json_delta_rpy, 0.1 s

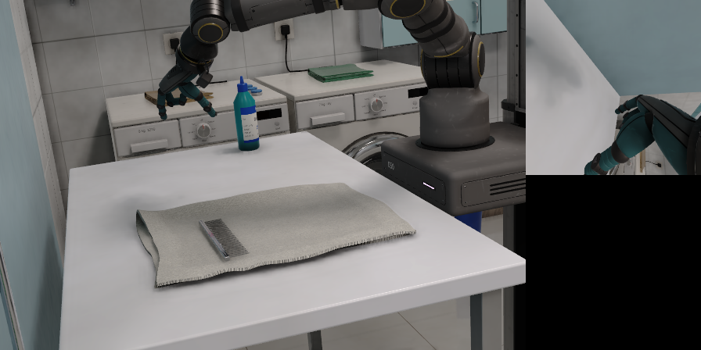R 565 -73 149, -28 -40 -87, 84 -54 -2, 61, tips 13 -11 103, 13 89 103, 5 36 62. Camera 722 1164 374, -22 -94 -28, -96 25 -10

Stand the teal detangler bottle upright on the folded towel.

{"arm": {"position": {"x": -9.0, "y": -21.1, "z": 2.4}, "rotation": {"roll": -1.3, "pitch": 1.2, "yaw": -2.5}}}
